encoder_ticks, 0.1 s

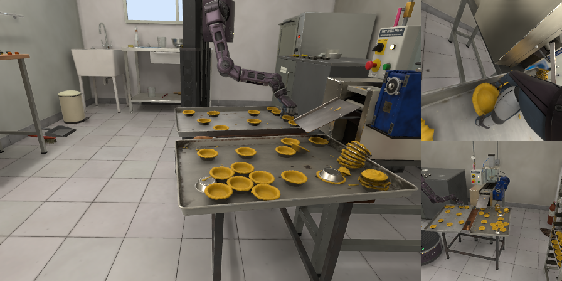R joints 15 20 -14 72 -3 -55 44, 522 -278 23, 0 0 -100, 88 -47 0, 42, tips 13 2 105, 13 77 106, 5 36 59, -8 34 53, -18 33 48. Torso joints 608. Base. Camera 561 -1525 359, -32 87 -37, 94 35 2
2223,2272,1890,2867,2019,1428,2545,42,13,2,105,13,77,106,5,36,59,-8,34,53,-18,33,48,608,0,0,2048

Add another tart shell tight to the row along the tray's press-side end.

2216,2281,1895,2916,2029,1387,2537,27,13,9,105,13,70,106,5,36,57,-8,34,51,-18,33,47,608,0,0,2048
